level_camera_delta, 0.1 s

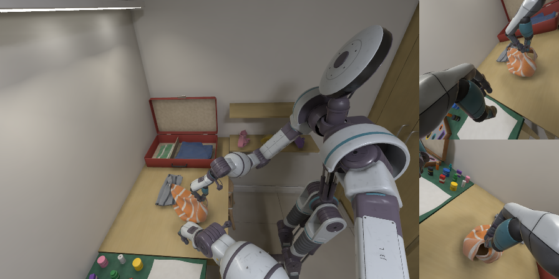R -100 882 719, -1 100 1, -100 -1 9, 0, tips 19 47 154, 27 60 154, 5 62 155. L -117 851 455, -7 100 6, 76 9 -64, 38, tips 22 -29 153, 30 -87 155, 6 -87 154. Base. Camera 1056, -3 56 83, 100 6 0

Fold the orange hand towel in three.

R509527505500500500500t506532487i502483492m501489495 L500500500t500500500m500500500 B500500500
